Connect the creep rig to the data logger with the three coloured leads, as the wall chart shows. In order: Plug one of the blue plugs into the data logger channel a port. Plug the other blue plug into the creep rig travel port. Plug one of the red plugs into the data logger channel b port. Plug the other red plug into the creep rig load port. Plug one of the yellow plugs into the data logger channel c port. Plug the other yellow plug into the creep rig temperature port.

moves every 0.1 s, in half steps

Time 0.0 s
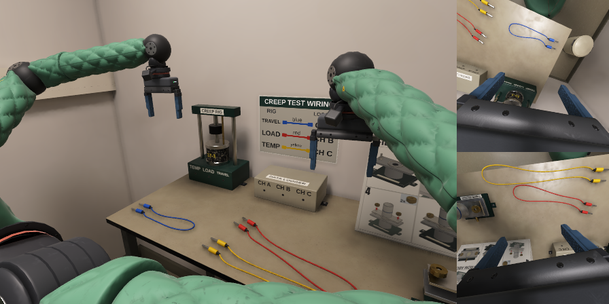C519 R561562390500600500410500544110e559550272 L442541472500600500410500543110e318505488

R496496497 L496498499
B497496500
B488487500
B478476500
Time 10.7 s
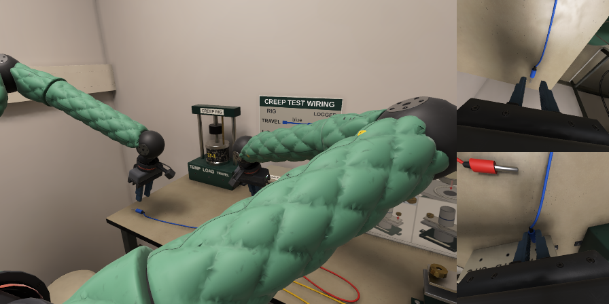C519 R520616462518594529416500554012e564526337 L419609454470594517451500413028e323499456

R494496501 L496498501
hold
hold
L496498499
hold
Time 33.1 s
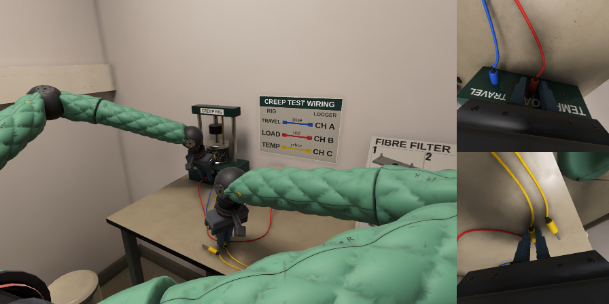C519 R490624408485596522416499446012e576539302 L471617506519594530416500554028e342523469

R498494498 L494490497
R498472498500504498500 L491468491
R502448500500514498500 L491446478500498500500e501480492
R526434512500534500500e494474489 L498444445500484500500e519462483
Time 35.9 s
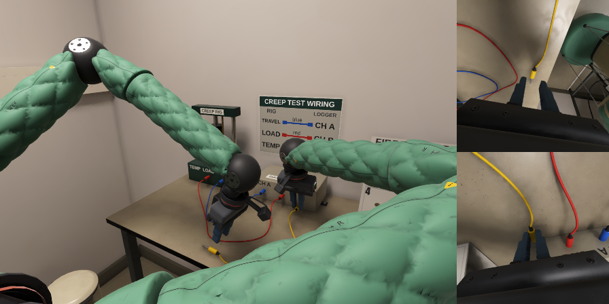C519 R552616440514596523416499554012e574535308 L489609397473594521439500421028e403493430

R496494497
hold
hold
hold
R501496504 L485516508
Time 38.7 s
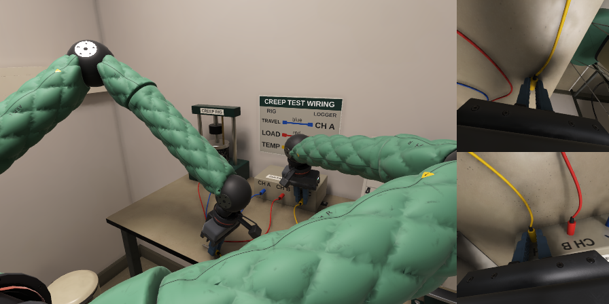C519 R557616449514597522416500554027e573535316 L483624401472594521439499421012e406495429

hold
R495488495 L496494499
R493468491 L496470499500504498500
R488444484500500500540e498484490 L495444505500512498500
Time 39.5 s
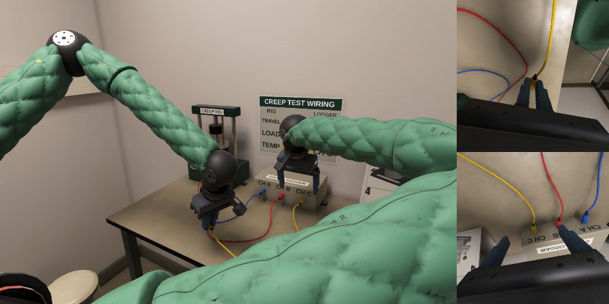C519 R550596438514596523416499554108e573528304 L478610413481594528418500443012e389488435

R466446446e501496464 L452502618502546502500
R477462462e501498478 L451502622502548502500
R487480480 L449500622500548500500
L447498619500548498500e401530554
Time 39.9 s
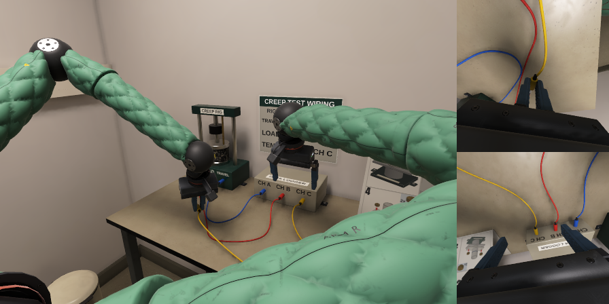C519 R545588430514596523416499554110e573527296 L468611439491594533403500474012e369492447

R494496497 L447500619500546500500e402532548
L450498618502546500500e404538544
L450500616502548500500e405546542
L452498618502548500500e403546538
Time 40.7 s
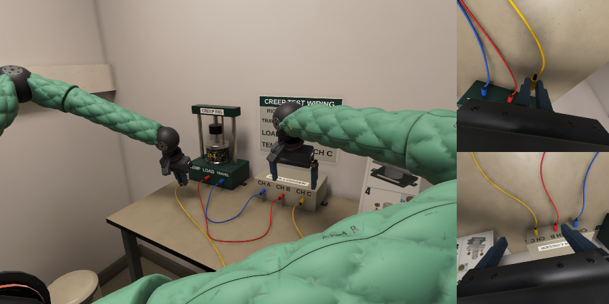C519 R545588430514596523416499554110e573527296 L448611488514594531409500542012e323510463

L480514592502530500500e468568527
L506518570502514500500e515542521
L521516548e536530518
L521506534e534522513
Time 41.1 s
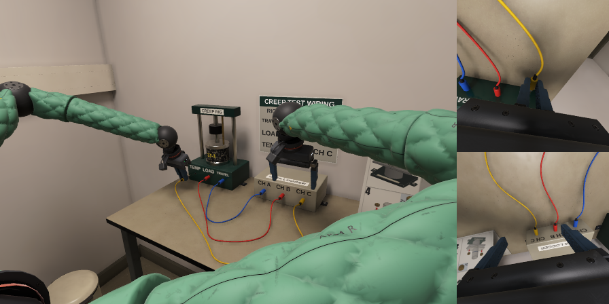C519 R545588430514596523416499554110e573528295 L448615505519594529416500554012e320520467

L510500516e525514508
hold
hold
hold
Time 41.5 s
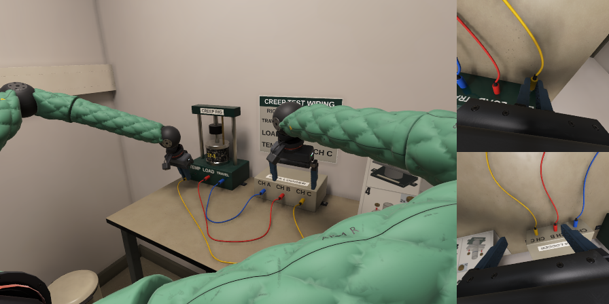C519 R545588430514596523416499554110e573528295 L449616507519594530416499554012e321520467

hold
hold
hold
hold
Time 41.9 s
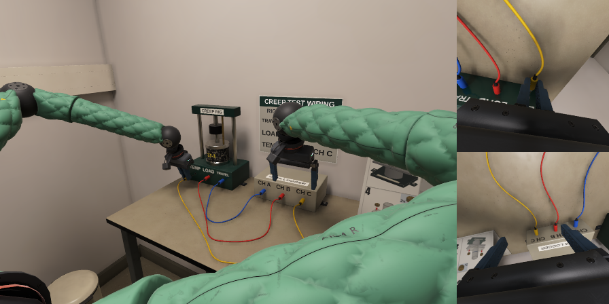C519 R545588430514596523416499554110e573528295 L449616507519594530416499554012e321520467

hold
L496496497
hold
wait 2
L503498507
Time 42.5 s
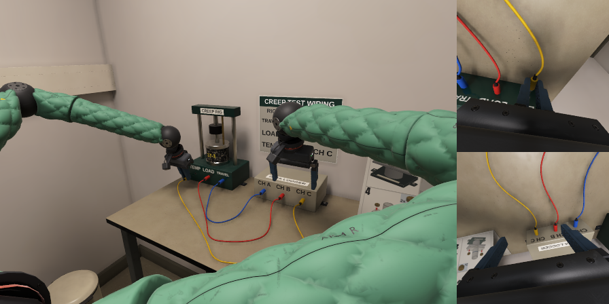C519 R545588430514596523416499554110e573528295 L449616507519594530416499554012e321520467

L508498513
L510498516
L510498516
L509498520
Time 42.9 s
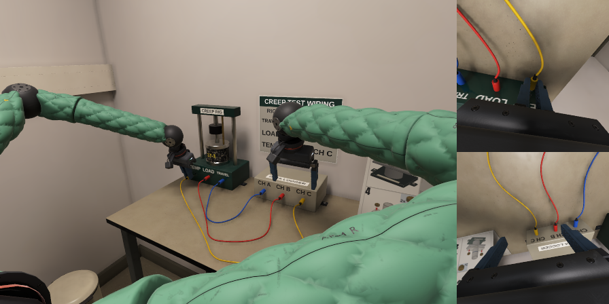C519 R545588430514596523416499554110e573528295 L451616510518594530416499554012e324522468

L511498520
L513498520e529514508
L513496522e531516509
L513498520e527516508
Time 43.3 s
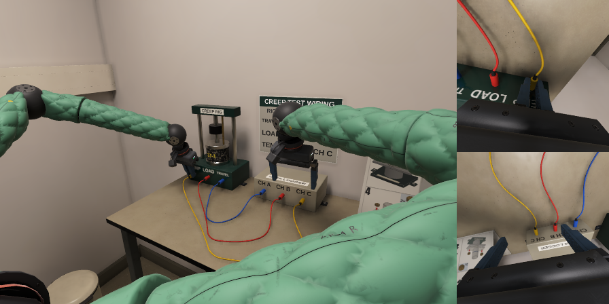C519 R545588430514596523416499554110e573527296 L453616514518594529416499554012e327523468

L513498522e525518508
L510498516e521512505
L506498511
hold
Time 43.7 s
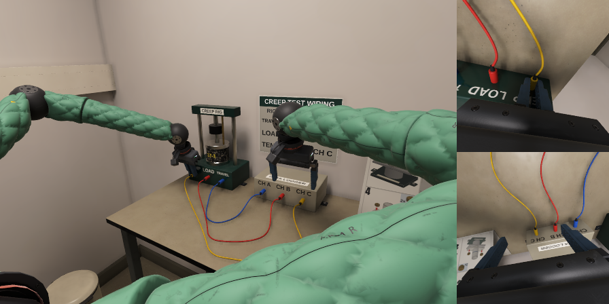C519 R545588429514596523416499554110e573528296 L455616516517594529416499554012e329523469

hold
hold
L501498504
L496498497503500496516
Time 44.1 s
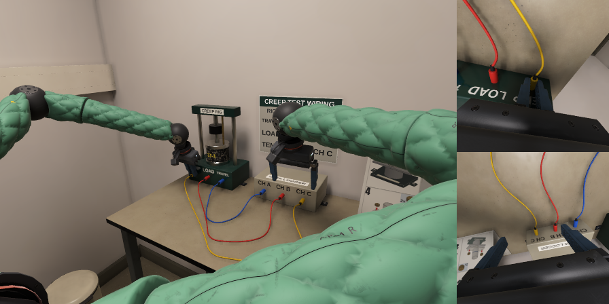C519 R545588430514596523416499554110e573528296 L455616516517594529416499554012e329523469

L497498495
hold
hold
L495488495
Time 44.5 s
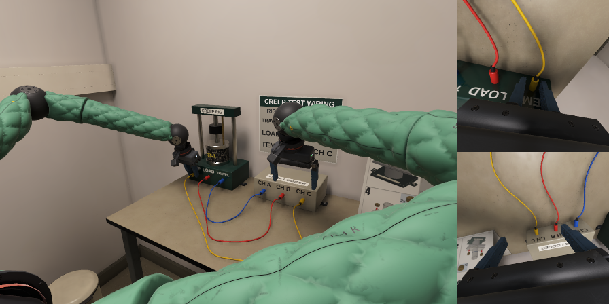C519 R545588430514596523416499554110e573528295 L455616516518594530416500554028e328523469

L493468491
L488444484500500500540e495484493
L475422466500500500540e478468485
L462414446500500500540e463458478
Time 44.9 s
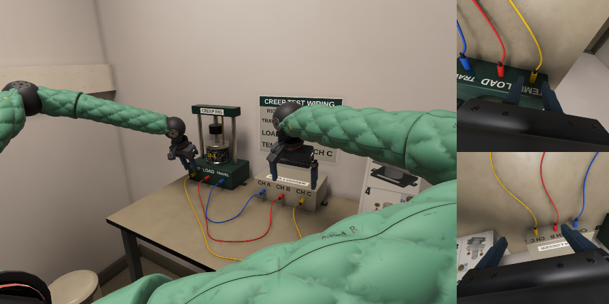C519 R545588430514596523416499554110e573528295 L453606512519594530416500554047e324518466

L454412432500500500540
L454424430500500500540
L462442446500500500540
L475462464498500500540e485486490
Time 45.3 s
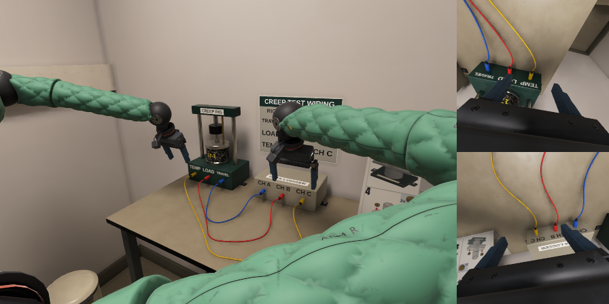C519 R545588429514596523416499554110e573528295 L444590499519593531416499554092e312510460

L487482482e501494496
Le510502503
hold
hold
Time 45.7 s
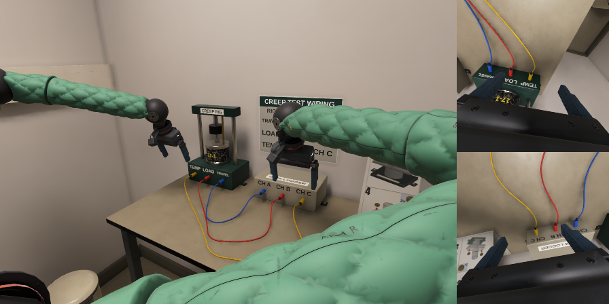C519 R545588430514596523416499554110e573527296 L443588497519594530416500554110e310508459

hold
hold
hold
hold
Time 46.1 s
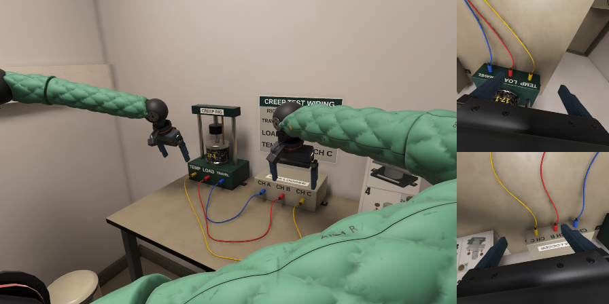C519 R545588430514596523416499554110e573527295 L443588497519594530416500554110e310508459

hold
hold
hold
hold
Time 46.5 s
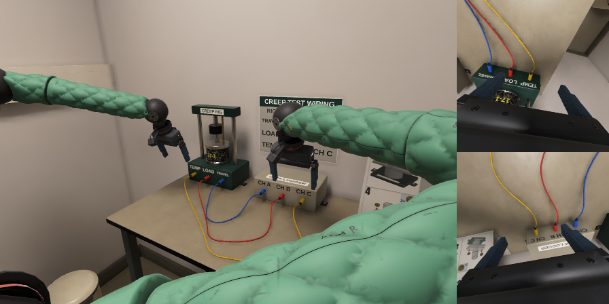C519 R545588430514596523416499554110e573528295 L443589497519594530416500554110e310508459

done
